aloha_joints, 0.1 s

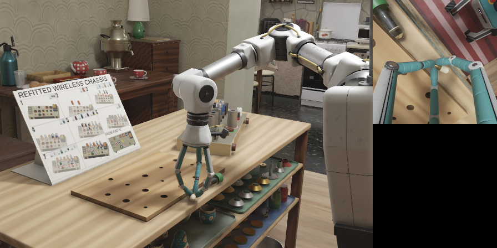R joints 115 38 -118 109 -82 70 135, 474 -97 22, 0 1 -100, -35 94 1, 4, tips 0 -6 197, 8 3 198, -9 3 198. Torso joints 256. Base. Camera -106 875 548, 51 -81 -28, -84 -54 3
[2.002, 0.668, -2.057, 1.903, -1.423, 1.214, 2.362, 0.02, 0.000, -0.006, 0.197, 0.008, 0.003, 0.198, -0.009, 0.003, 0.198, 0.256, 0.000, 0.000, 0.000]

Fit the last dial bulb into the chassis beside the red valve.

[2.039, 0.679, -2.033, 1.909, -1.384, 1.255, 2.350, 0.00, 0.000, -0.004, 0.197, -0.001, 0.000, 0.195, 0.000, 0.000, 0.195, 0.256, 0.000, 0.000, 0.000]
